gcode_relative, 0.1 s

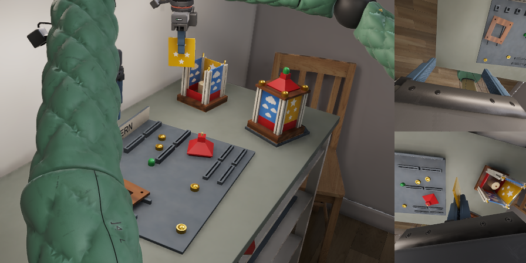R 939 -307 239, -6 -3 -100, 43 -90 0, 3. L 687 363 340, 0 0 -100, 0 -100 0, 110. Base. Camera 216 852 709, 42 -77 -48, -85 -52 8

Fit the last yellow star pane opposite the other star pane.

T1 G91 G1 X1.3 Y-16.1 Z3.2 A0.1 B0.0 C-3.9 S0.0
